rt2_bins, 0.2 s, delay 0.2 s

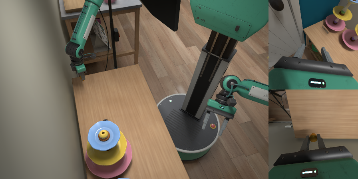R 509 -568 134, -1 -2 -100, 42 91 -2, 27. L 437 194 259, 70 17 -70, 23 -97 -1, 59. Base. Camera 956 170 1051, -48 -37 -79, -62 79 1

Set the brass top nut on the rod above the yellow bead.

0 140 152 154 128 127 153 255 128 128 128 128 128 128 117 128 128 128
